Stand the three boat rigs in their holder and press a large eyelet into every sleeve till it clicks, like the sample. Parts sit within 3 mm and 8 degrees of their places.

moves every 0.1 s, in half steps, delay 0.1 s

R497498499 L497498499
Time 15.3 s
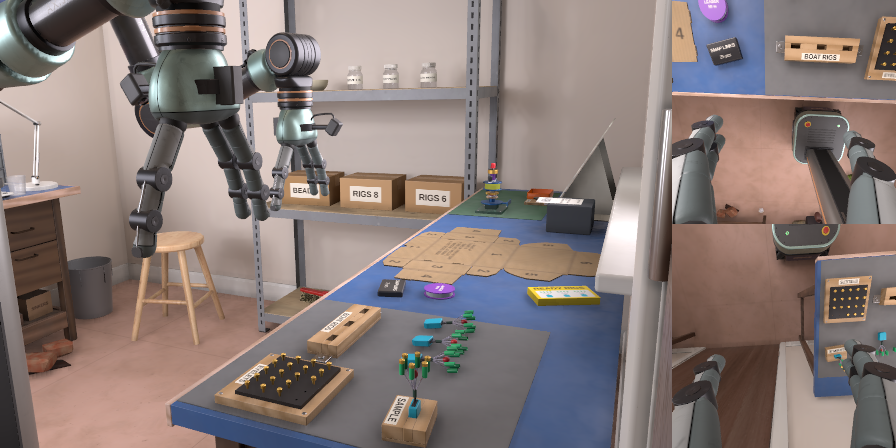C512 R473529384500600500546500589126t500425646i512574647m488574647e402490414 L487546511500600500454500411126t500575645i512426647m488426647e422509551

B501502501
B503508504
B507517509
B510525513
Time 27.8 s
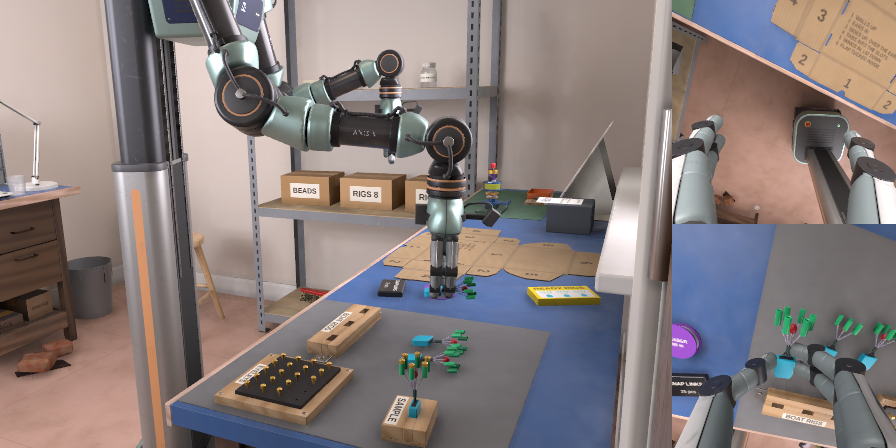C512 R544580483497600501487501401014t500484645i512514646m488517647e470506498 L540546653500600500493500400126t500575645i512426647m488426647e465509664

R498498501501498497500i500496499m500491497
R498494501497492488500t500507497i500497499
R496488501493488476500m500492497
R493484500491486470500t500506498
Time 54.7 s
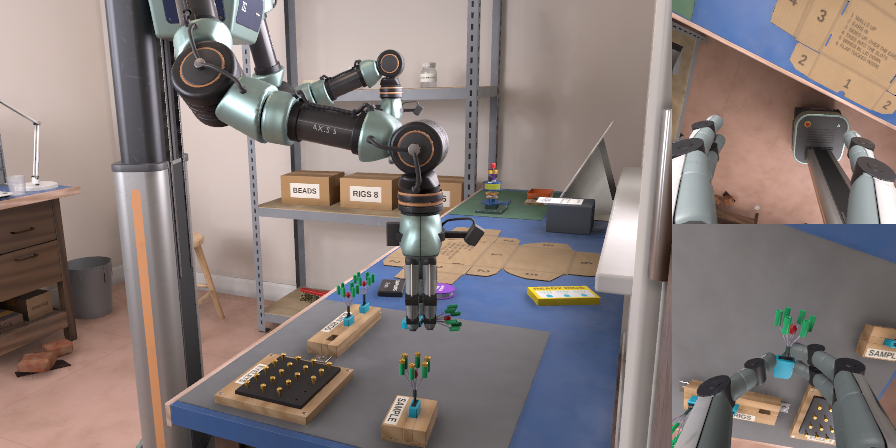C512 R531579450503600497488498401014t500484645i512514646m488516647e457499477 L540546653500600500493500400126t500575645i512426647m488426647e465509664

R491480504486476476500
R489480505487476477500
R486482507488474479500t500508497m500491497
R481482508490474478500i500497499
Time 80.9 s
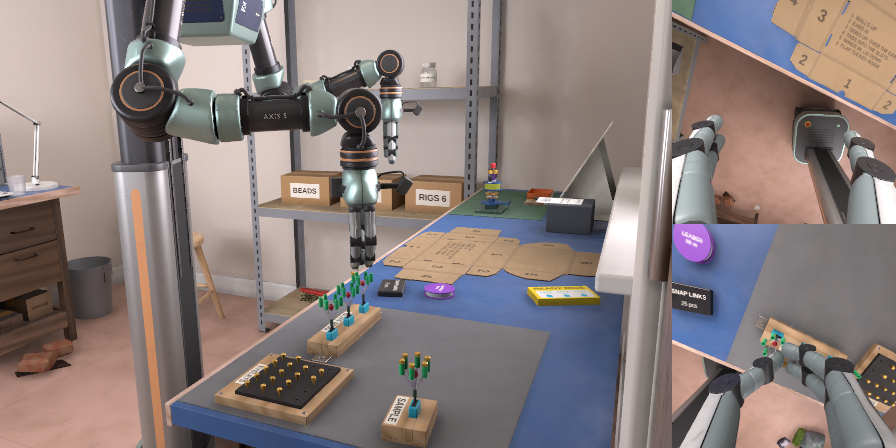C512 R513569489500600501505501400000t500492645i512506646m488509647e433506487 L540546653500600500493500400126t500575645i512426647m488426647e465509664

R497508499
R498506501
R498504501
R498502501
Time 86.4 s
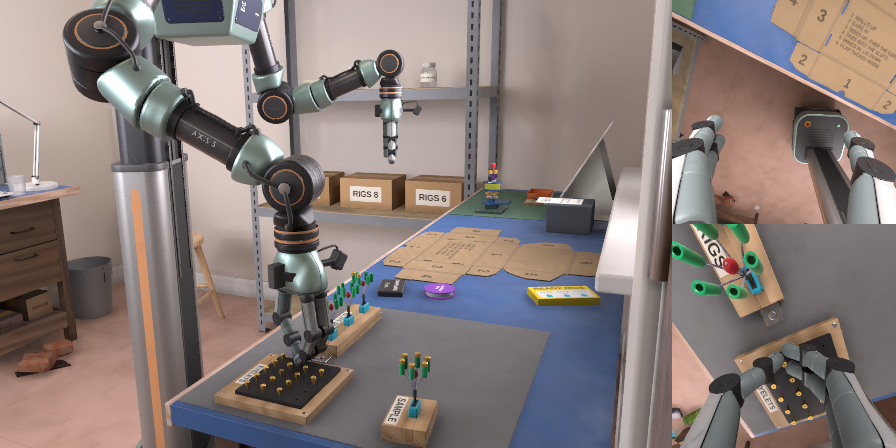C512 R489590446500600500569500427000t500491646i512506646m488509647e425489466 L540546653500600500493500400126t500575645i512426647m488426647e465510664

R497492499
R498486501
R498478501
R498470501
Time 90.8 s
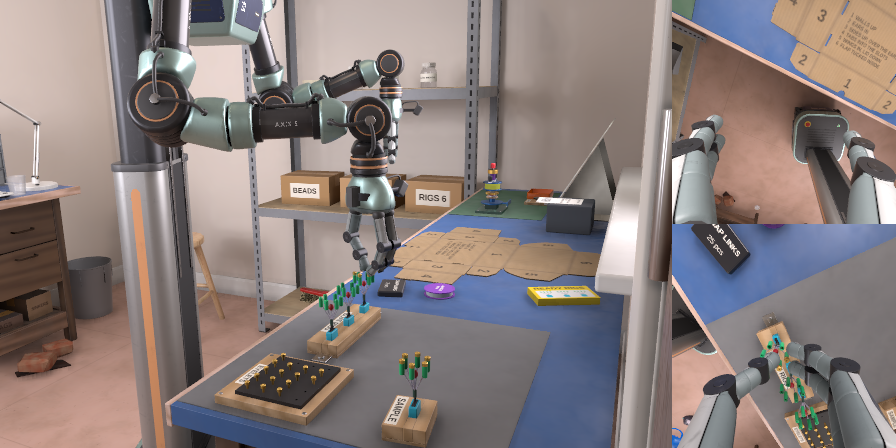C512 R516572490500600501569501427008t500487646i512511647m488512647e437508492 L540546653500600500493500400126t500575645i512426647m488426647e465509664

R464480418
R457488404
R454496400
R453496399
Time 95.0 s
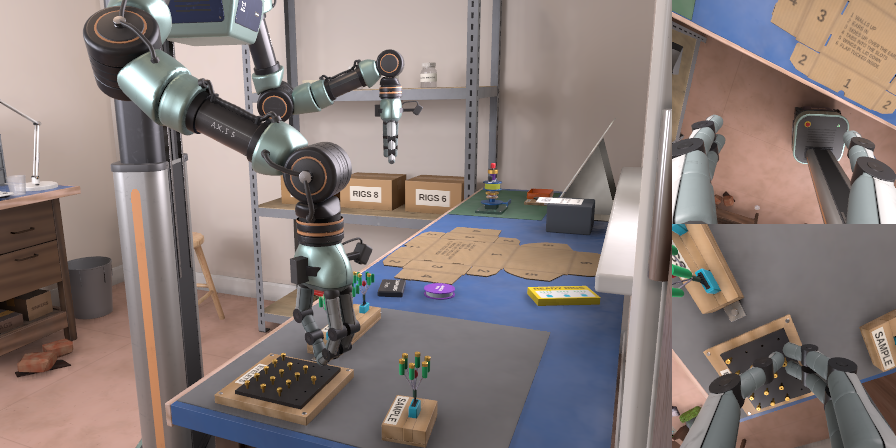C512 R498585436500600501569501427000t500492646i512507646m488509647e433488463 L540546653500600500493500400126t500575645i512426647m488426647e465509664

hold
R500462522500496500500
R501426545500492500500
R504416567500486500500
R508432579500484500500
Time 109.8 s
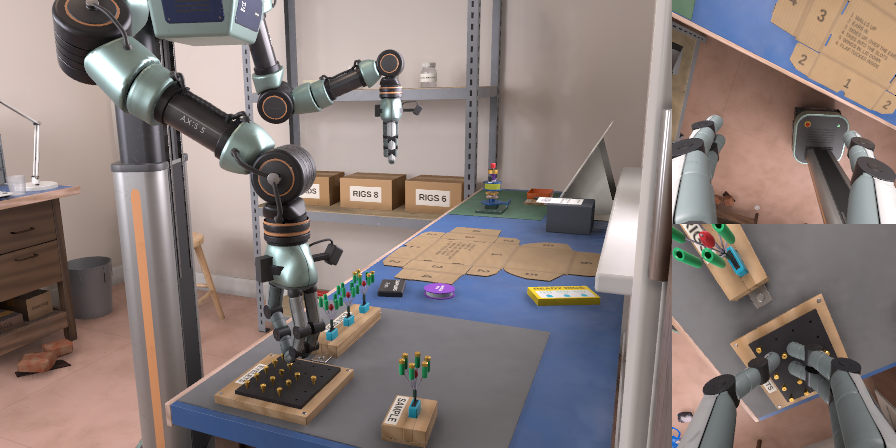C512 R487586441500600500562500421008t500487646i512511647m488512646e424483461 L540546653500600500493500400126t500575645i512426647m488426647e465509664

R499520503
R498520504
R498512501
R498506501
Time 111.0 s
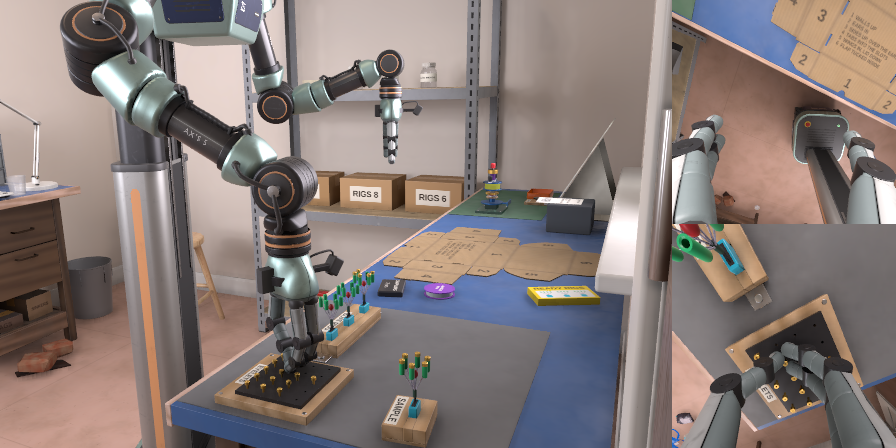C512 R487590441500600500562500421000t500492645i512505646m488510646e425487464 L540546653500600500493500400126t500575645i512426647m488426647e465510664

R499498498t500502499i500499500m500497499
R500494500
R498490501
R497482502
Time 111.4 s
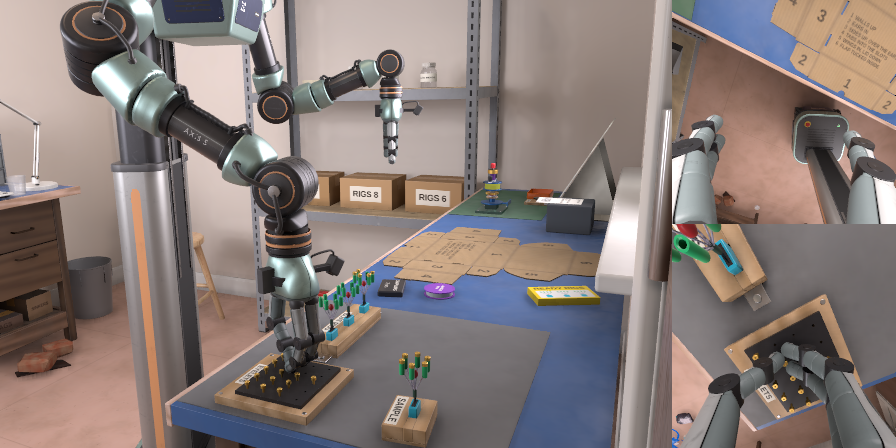C512 R487589441500600500562500421000t500492645i512505646m488509646e425486463 L540546653500600500493500400126t500575645i512426647m488426647e465510664

R498472501
R498474501
hold
hold
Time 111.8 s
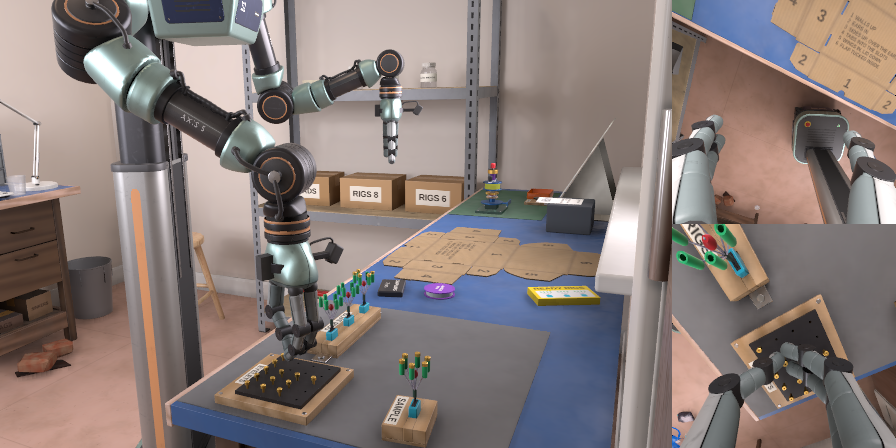C512 R487585441500600500562500421000t500492645i512505646m488509646e424482460 L540546653500600500493500400126t500575645i512426647m488426647e465509664

hold
R510460518500506500500
R520424537500514500500
R527416554500520500500
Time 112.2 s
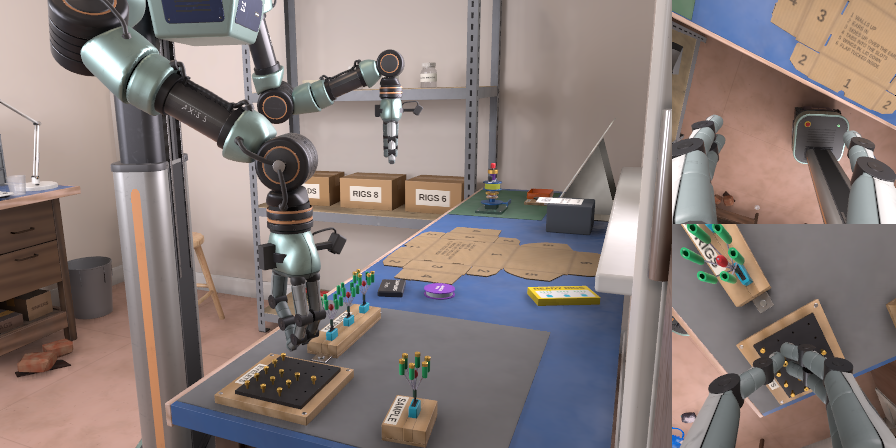C512 R489578444500600500558500418000t500492645i512505646m488509646e423476456 L540546653500600500493500400126t500575645i512426647m488426647e465509664

R533430570502524499500
R540458581502526499500
R549482590500526500500
R553496597500526500500
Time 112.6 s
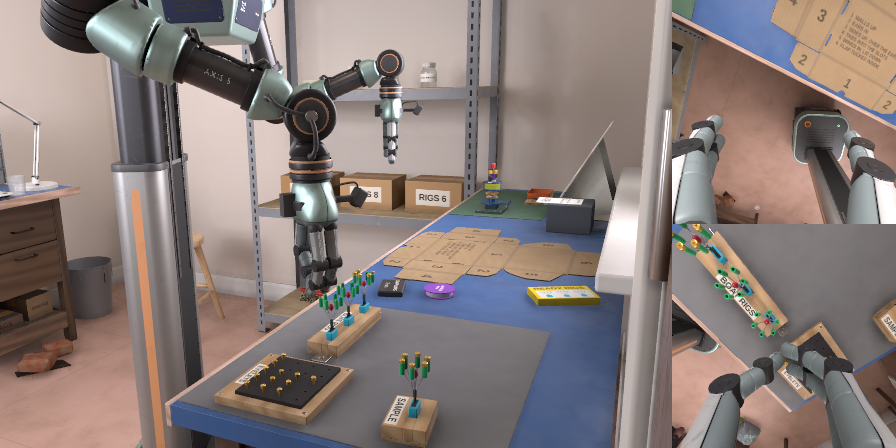C512 R498568460500600500542500409000t500492645i512505646m488509646e424478457 L540546653500600500493500400126t500575645i512426647m488426647e465510664

R552498598500526500500
R551500596500524500500
R549498595500524500500
R548498593500524500500
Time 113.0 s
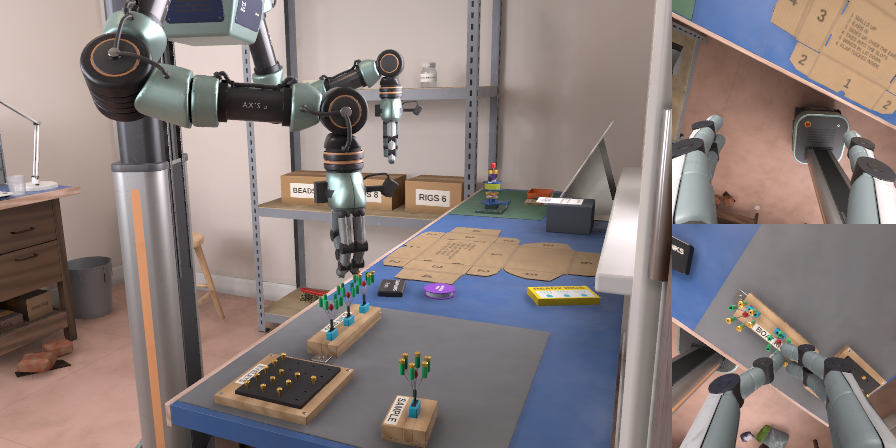C512 R508568478500600500527500404000t500492645i512505646m488509646e428496473 L540546653500600500493500400126t500575645i512426647m488426647e465510664

R547500587500522500500
R534506564500514500500
R517512537
R503514512
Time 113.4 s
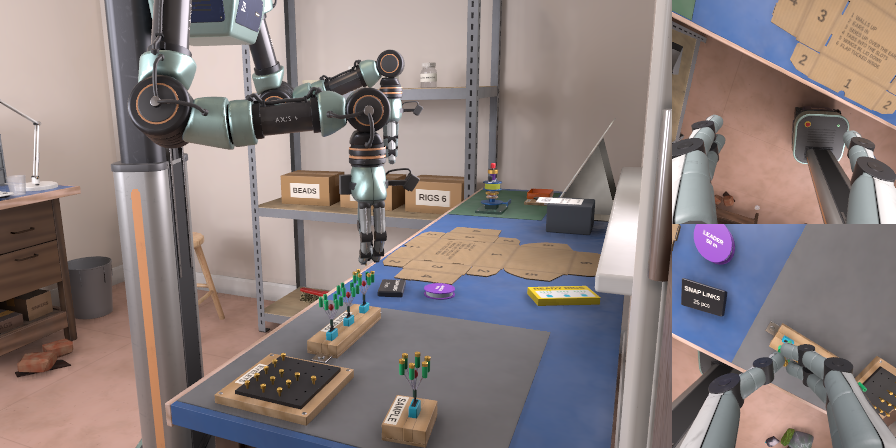C512 R516569494500600500514500401000t500492645i512505646m488509646e436509494 L540546653500600500493500400126t500575645i512426647m488426647e465510664

R498510501
R498508497
R497506499
R498504501
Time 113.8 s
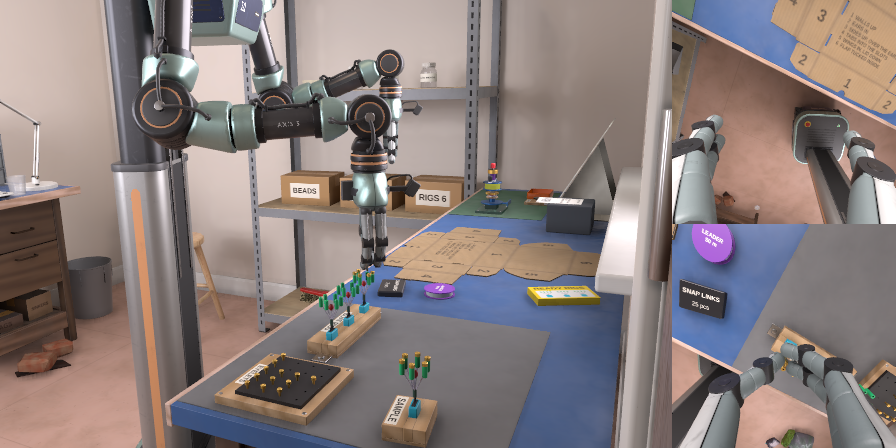C512 R517572495500600500514500401000t500492645i512505646m488509646e437510497 L540546653500600500493500400126t500575645i512426647m488426647e465509664

R498504501
hold
hold
hold
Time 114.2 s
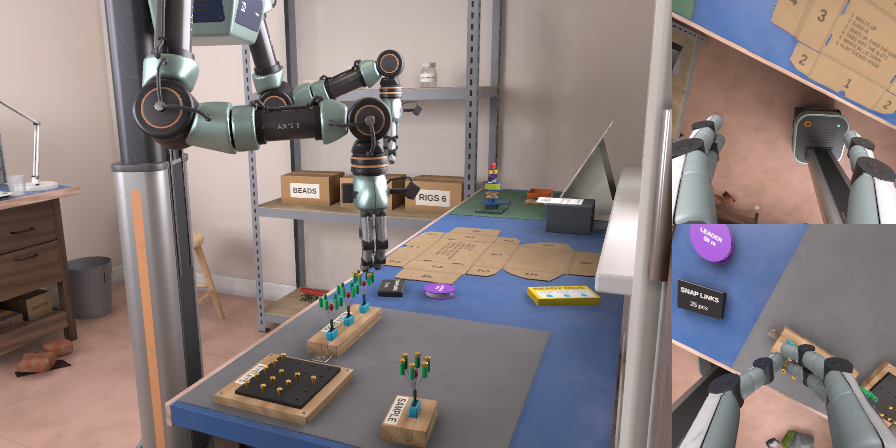C512 R517572495500600500514500401000t500492645i512505646m488509646e437510497 L540546653500600500493500400126t500575645i512426647m488426647e465509664

hold
hold
Rt500501500m500498499
R497500499t500501500m500499500
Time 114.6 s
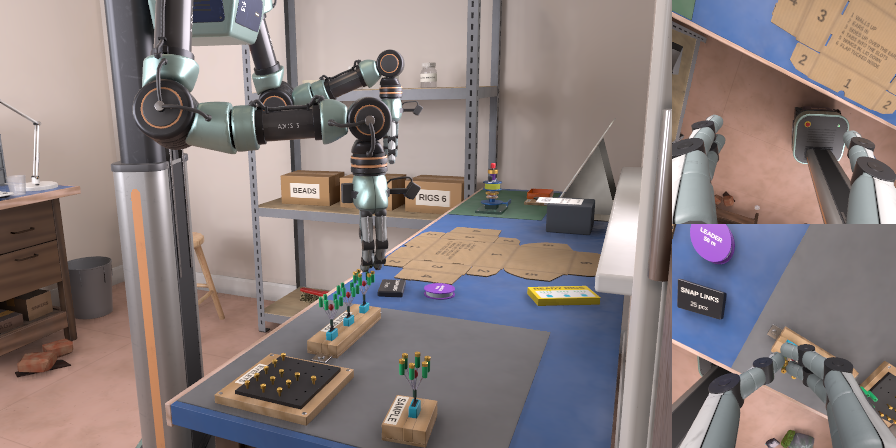C512 R517572495500600500514500401000t500492645i512505646m488509646e437510497 L540546653500600500493500400126t500575645i512426647m488426647e465509664

Rt500498500i500502500m500502500
Rt500497500i500503500m500503500
Rt500497500i500504500m500503500
hold
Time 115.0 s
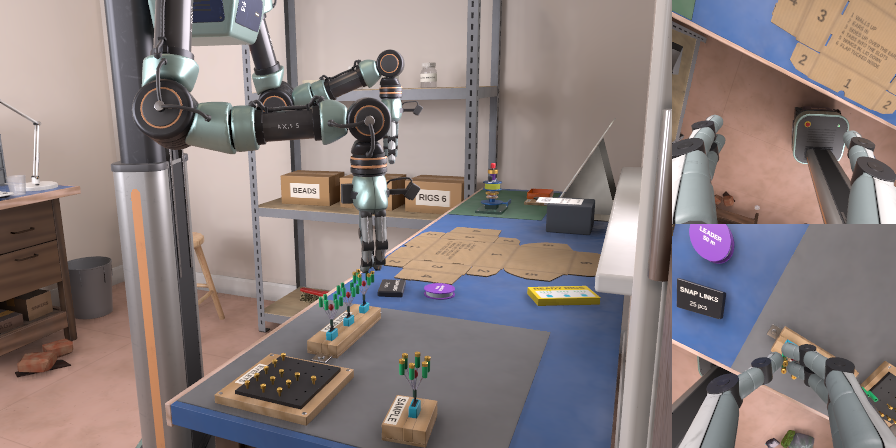C512 R516573495500600500514500401002t500490645i512506646m488511646e437510497 L540546653500600500493500400126t500575645i512426647m488426647e465509664

Rt500498500i500504500m500500501
Ri500504501m500499500
R500496500m500499500
R500490500t500499500
R490482482
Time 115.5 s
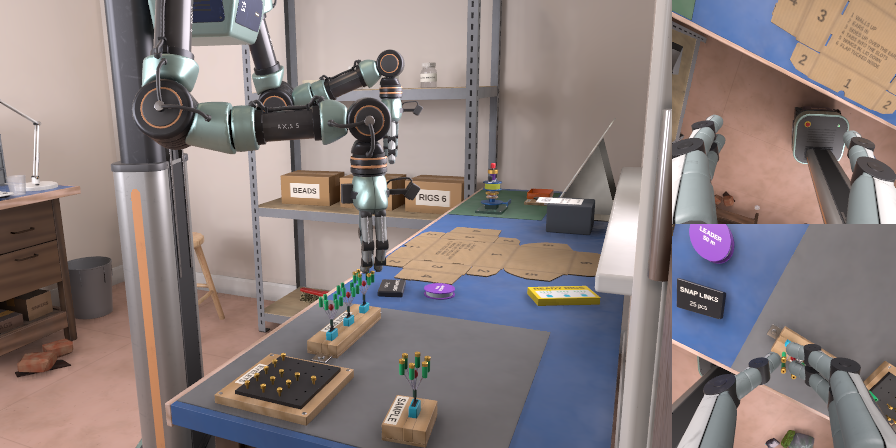C512 R516572495500600500514500401007t500488645i512511646m488512647e437510497 L540546653500600500493500400126t500575645i512426647m488426647e465509664

R476478451
R465482420
R459490404
R458494403
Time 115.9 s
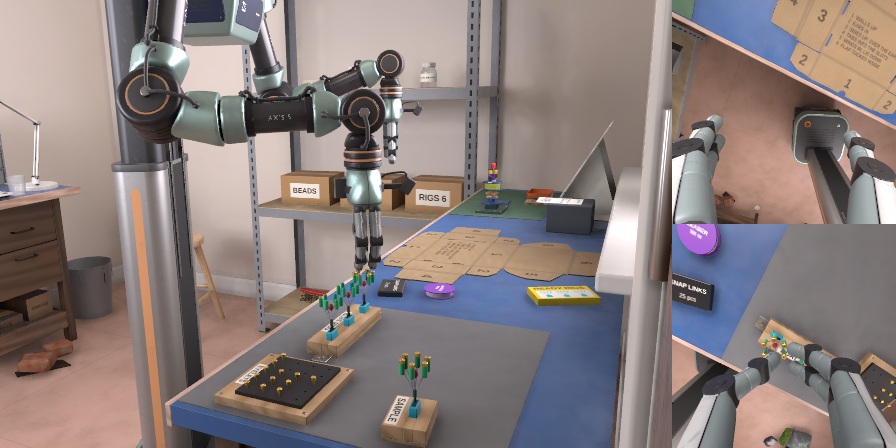C512 R512569483500600500514500401008t500487645i512511647m488512647e432501479 L540546653500600500493500400126t500575645i512426647m488426647e465509664

R460496402
R459496400
R457496401
R461504403
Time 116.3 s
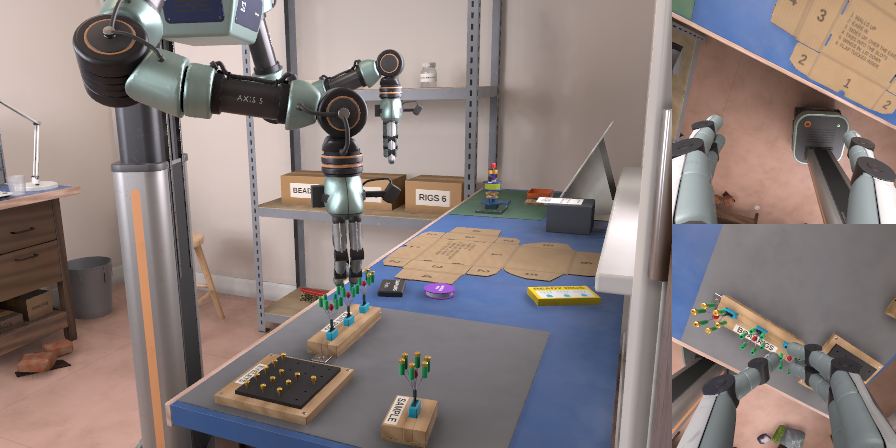C512 R504568464500600500514500401008t500487645i512511647m488512647e428488464 L540546653500600500493500400126t500575645i512426647m488426647e465509664

R467518404
R474534409
R482550413
R487562424
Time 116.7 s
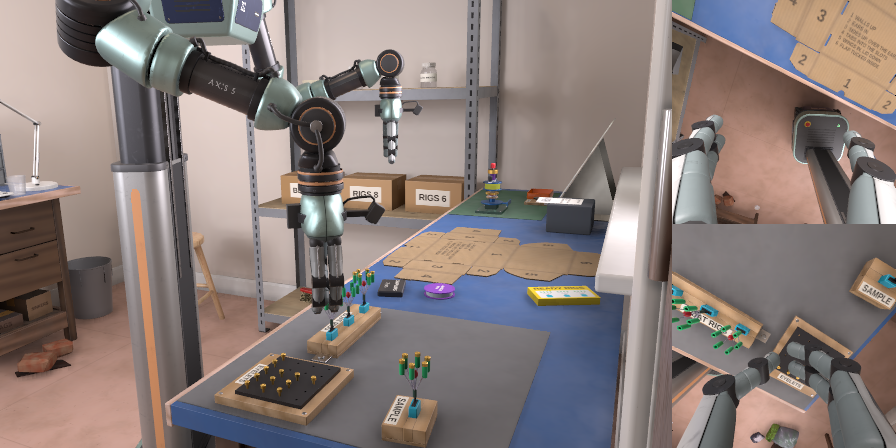C512 R497572444500600501514501401008t500487645i512511647m488512647e428477456 L540546653500600500493500400126t500575645i512426647m488426647e465509664

R490566439
R493552461
R497524485
hold
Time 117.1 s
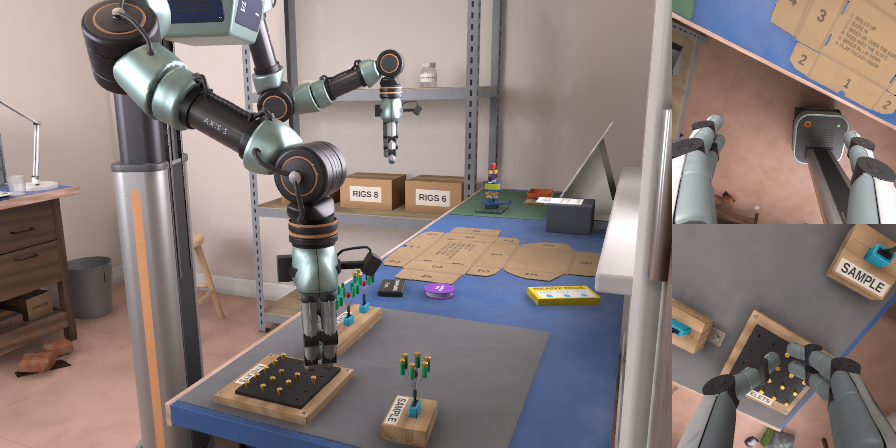C512 R496586430500600501514501401008t500487645i512511647m488512647e435487462 L540546653500600500493500400126t500575645i512426647m488426647e465509664

hold
hold
R498498501
hold
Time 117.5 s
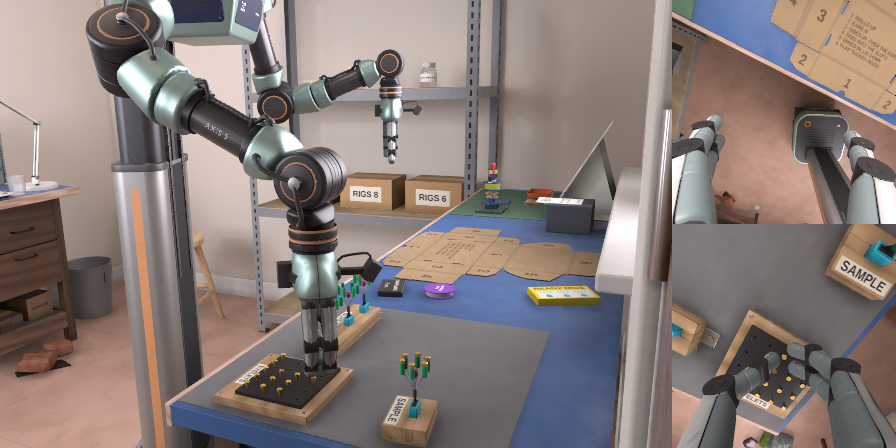C512 R496586430500600500514500401008t500487645i512511647m488512647e435487462 L540546653500600500493500400126t500575645i512426647m488426647e465509664

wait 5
R498496504
hold
hold
hold
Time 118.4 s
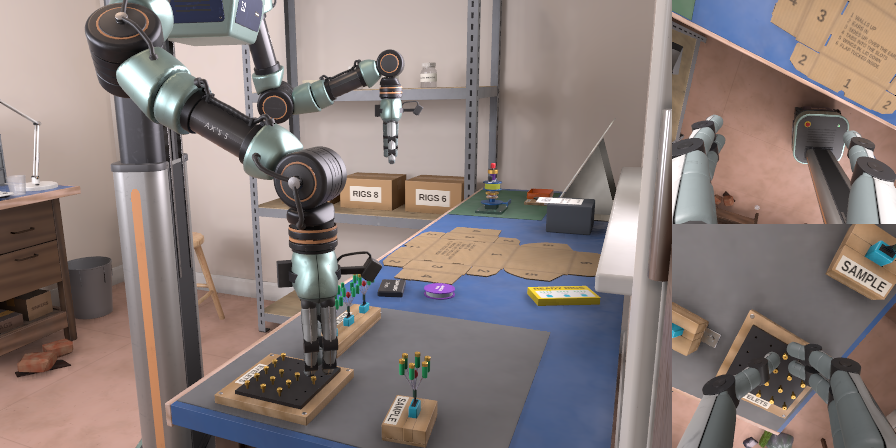C512 R496586430500600500514500401008t500487645i512511647m488512647e435487462 L540546653500600500493500400126t500575645i512426647m488426647e465509664

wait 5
R498510501
R498522501
R498520501
R500512500
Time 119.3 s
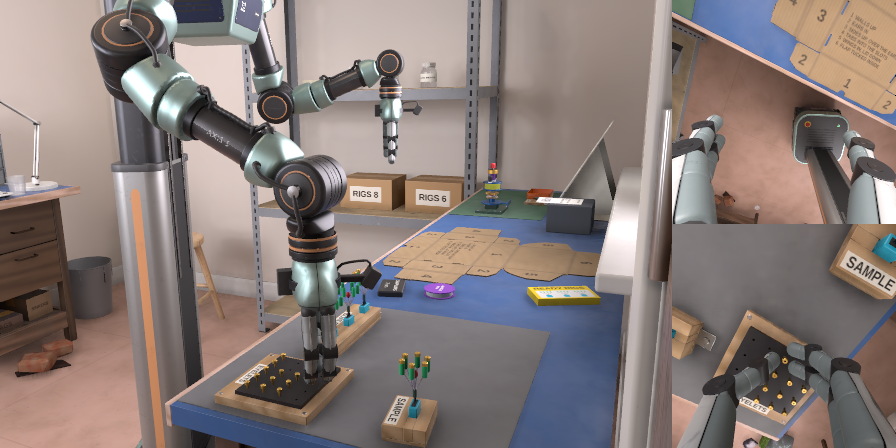C512 R496589430500600500514500401008t500487645i512511647m488512647e436490464 L540546653500600500493500400126t500575645i512426647m488426647e465509664

hold
hold
R497500502t500504500i500496500m500496500
Ri500495500m500495500
Rt500504500i500495500
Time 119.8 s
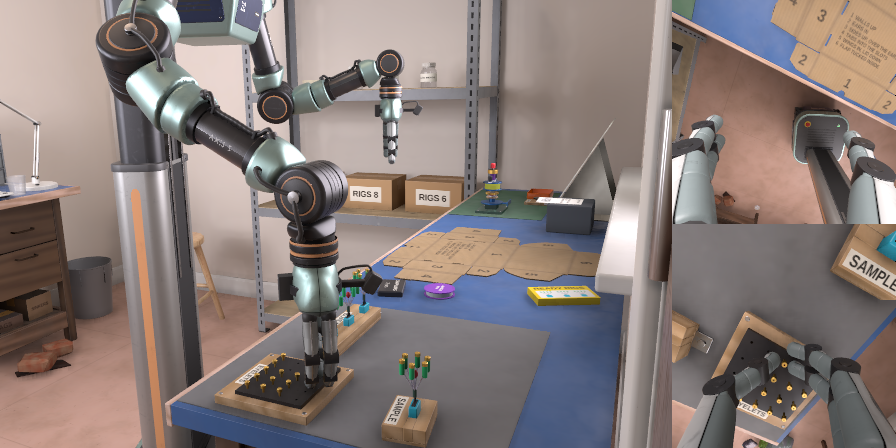C512 R496590430500600500514500401007t500488645i512511647m488511647e437490465 L540546653500600500493500400126t500575645i512426647m488426647e465509664

Rt500504500i500495500m500495500
R498500501t500501499i500499499m500499499
Rt500501499i500499499m500498499
hold
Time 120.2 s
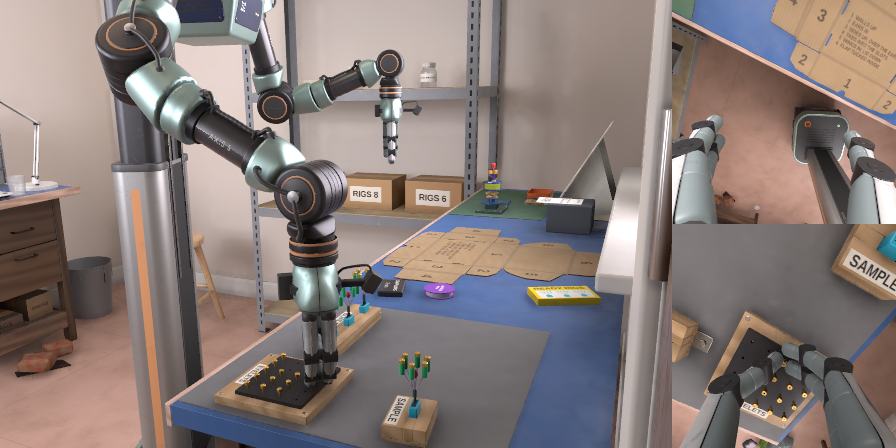C512 R496590430500600500514500401000t500491646i512506647m488508647e437490465 L540546653500600500493500400126t500575645i512426647m488426647e465509664

R498498501t500502500i500499500
R498496501
R498492501
R498486501
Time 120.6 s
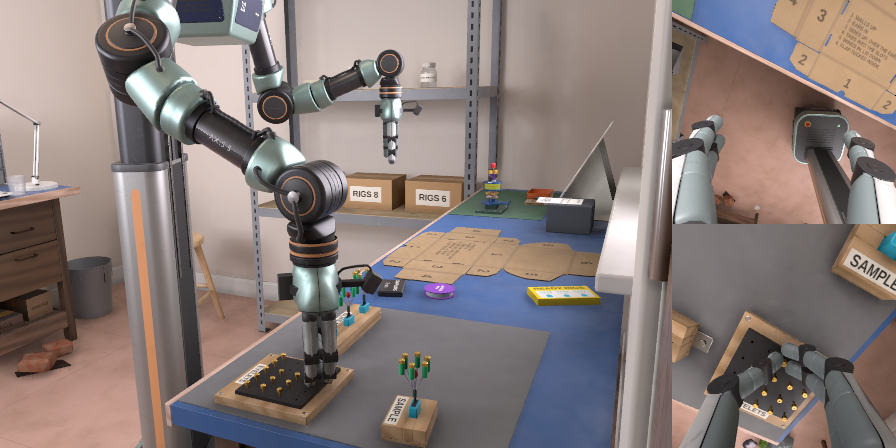C512 R496590430500600500514500401000t500491645i512505646m488508647e437490465 L540546653500600500493500400126t500575645i512426647m488426647e465510664

R498476501
R498472501
R498480501
hold
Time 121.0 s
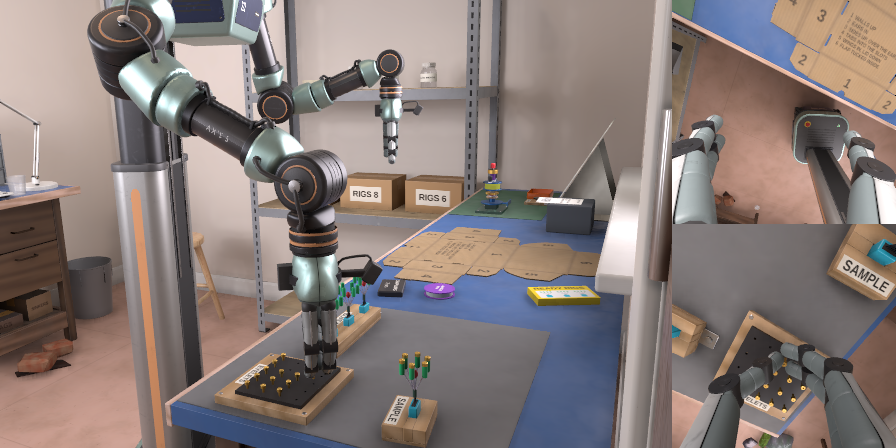C512 R496585430500600500514500401000t500491646i512505646m488509647e434487462 L540546653500600500493500400126t500575645i512426647m488426647e465509664

hold
hold
hold
R502466525500492500500
R505436550502484499500
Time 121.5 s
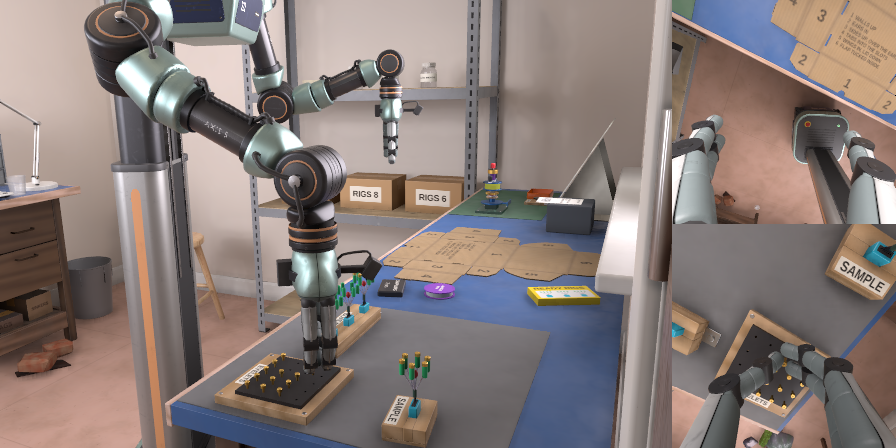C512 R496585430500600500514500401000t500491646i512505646m488509647e434487462 L540546653500600500493500400126t500575645i512426647m488426647e465509664

R507426570503476501500
R507436582503472501500
R510452590503470501500
R513466595503470501500
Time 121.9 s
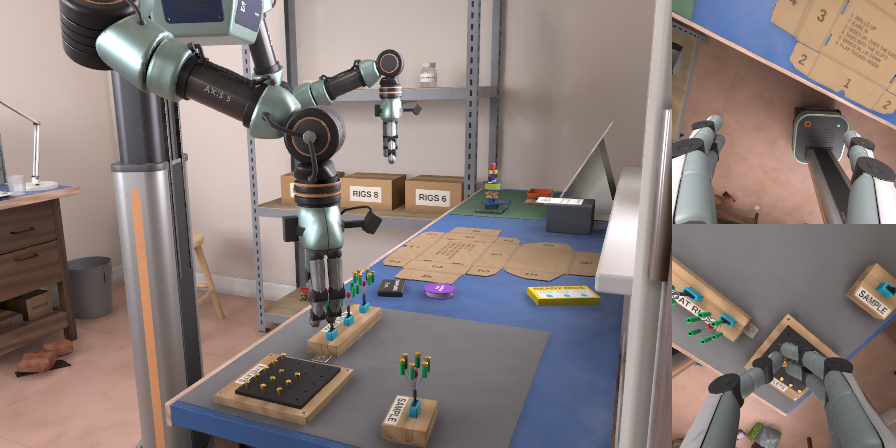C512 R498571446500600501533501405000t500491646i512505646m488509647e427476455 L540546653500600500493500400126t500575645i512426647m488426647e465509664

R517484597503470501500
R519494600503470501500
R519498603503470501500
R520500598503470501500
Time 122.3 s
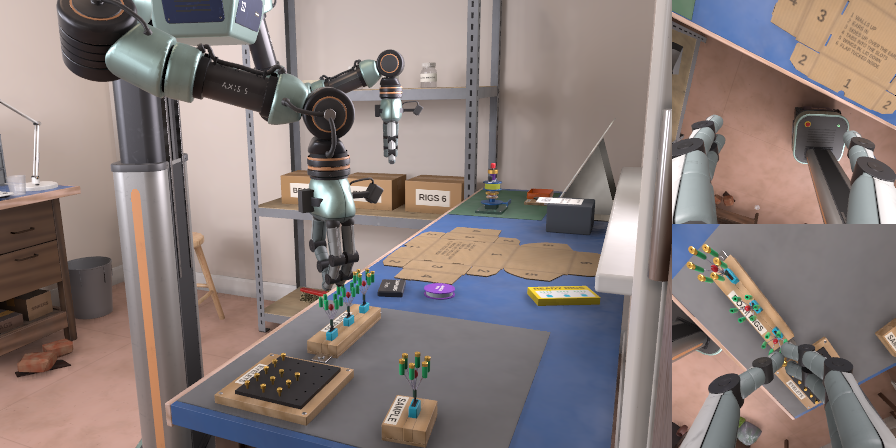C512 R501568466499600503553503415000t500491646i512505646m488509647e426488465 L540546653500600500493500400126t500575645i512426647m488426647e465510664

R514504568502482499500
R507508539
R500508514
hold
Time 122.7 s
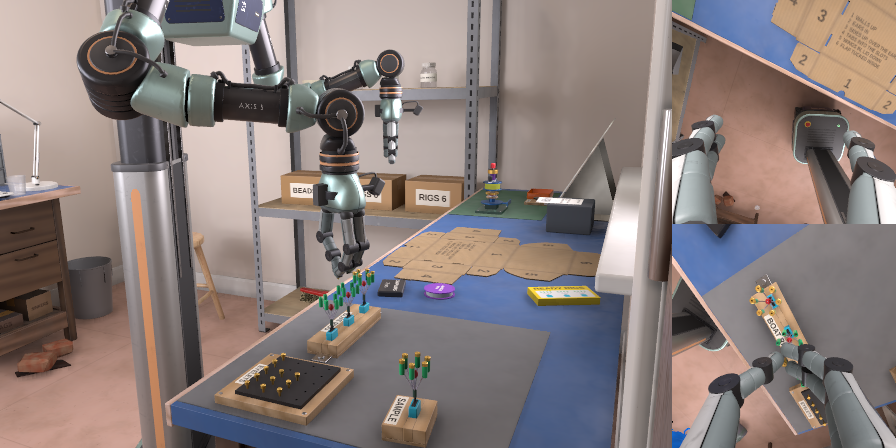C512 R504569479499600503561503421000t500491646i512505646m488509647e427496473 L540546653500600500493500400126t500575645i512426647m488426647e465509664

hold
hold
hold
hold
hold
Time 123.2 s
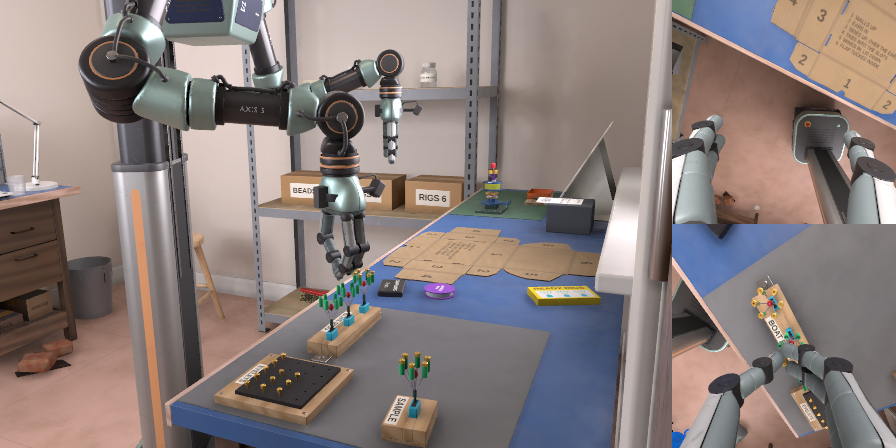C512 R504570479499600504561503421000t500491646i512505646m488509647e427496474 L540546653500600500493500400126t500575645i512426647m488426647e465509664

hold
R499500498
hold
R497498499
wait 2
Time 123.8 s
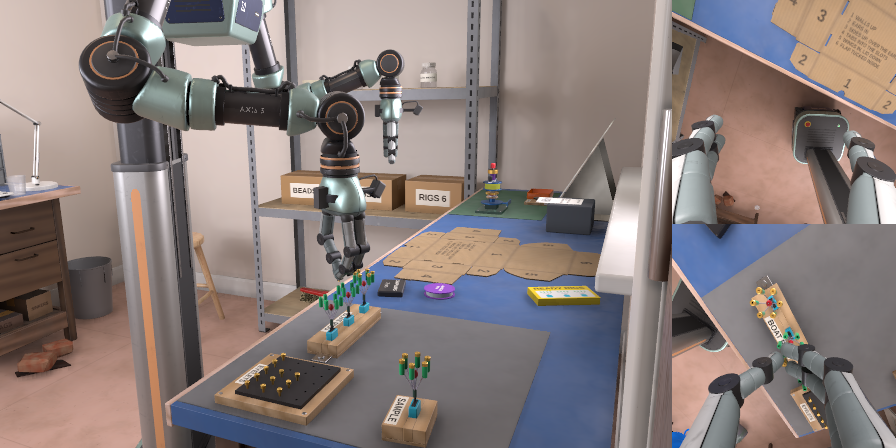C512 R504570479499600503561503421000t500491646i512505646m488509647e427496474 L540546653500600500493500400126t500575645i512426647m488426647e465509664

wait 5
R498504501
R498510501
R498508501
R498504501
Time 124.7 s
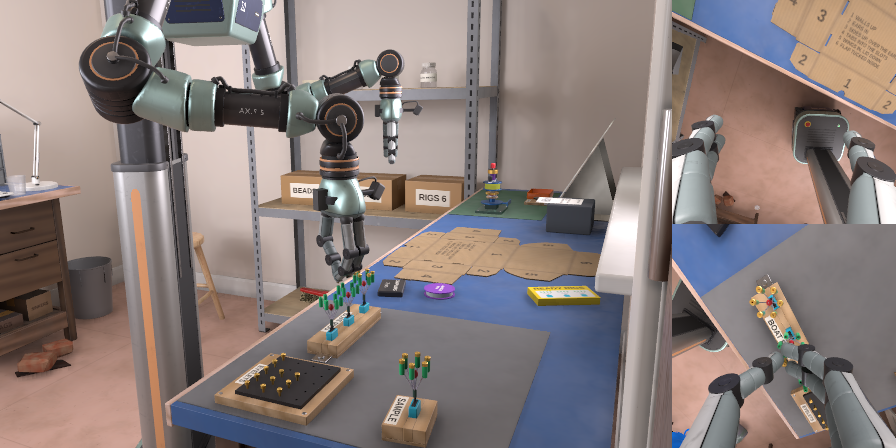C512 R504571479499600504561504421000t500491646i512505646m488509647e427497475 L540546653500600500493500400126t500575645i512426647m488426647e465509664

R497504499
R497504499
hold
hold
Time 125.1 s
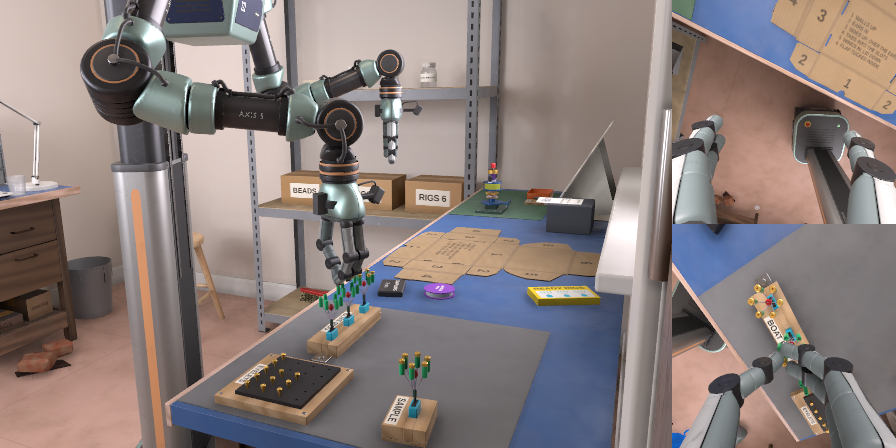C512 R504572479499600504561504421000t500491646i512505646m488509647e427497475 L540546653500600500493500400126t500575645i512426647m488426647e465509664

hold
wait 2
Rm500499500
R498500501t500501500m500499500
Rt500498500i500502500m500502500
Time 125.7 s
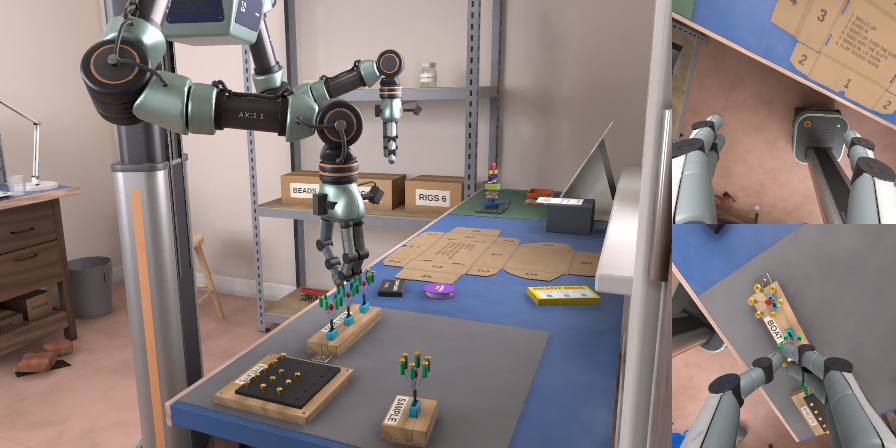C512 R504572479499600504561503421000t500491646i512505646m488509647e427497475 L540546653500600500493500400126t500575645i512426647m488426647e465509664

Rt500497500i500503500m500503500
Rt500496500i500505500m500504500
hold
Ri500504501m500501500
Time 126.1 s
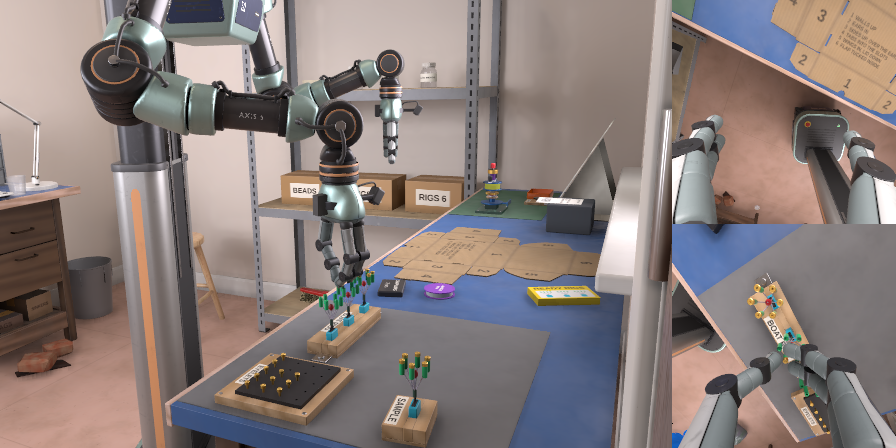C512 R504573479499600504561503421006t500487646i512509646m488512647e427497476 L540546653500600500493500400126t500575645i512426647m488426647e465509664

hold
R498496501
R498490501i500502500
R492482481
R482478445497498499500
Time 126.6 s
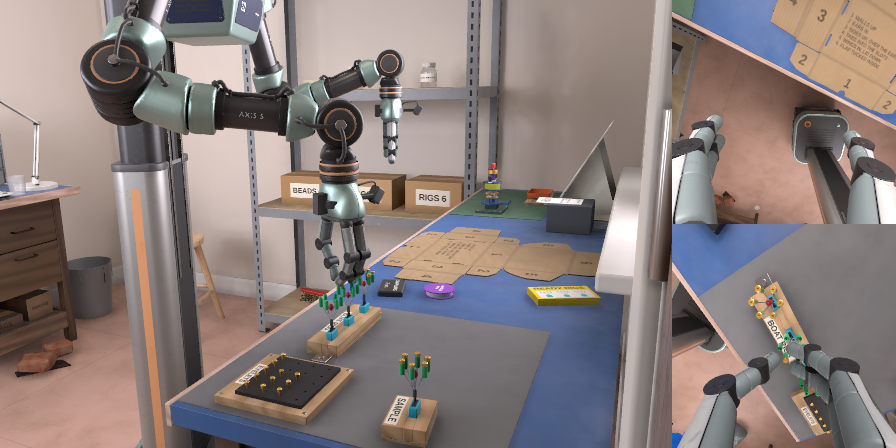C512 R504571479499600504561504421008t500487646i512511647m488513647e426496473 L540546653500600500493500400126t500575645i512426647m488426647e465509664

R472480415
R469488400
R467498397
R467508397499500498500
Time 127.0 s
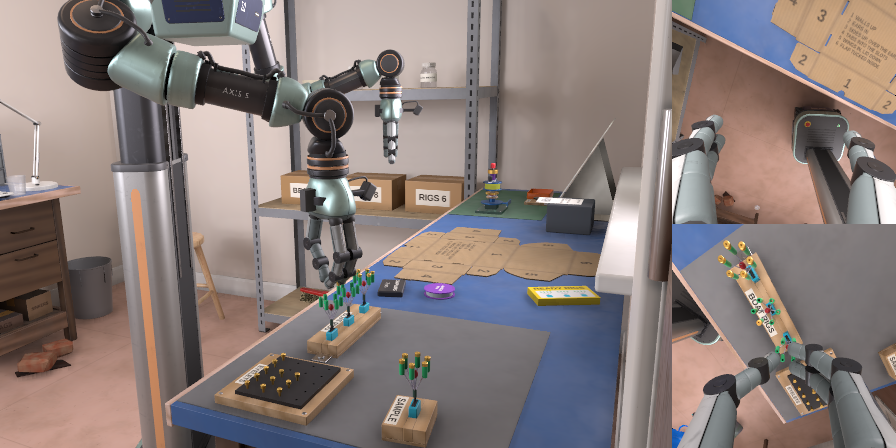C512 R499569463499600502562502422008t500487646i512512647m488513647e425482460 L540546653500600500493500400126t500575645i512426647m488426647e465509664

R468526403497500499500
R471548414497500499500
R474566426497500499500
R479572440
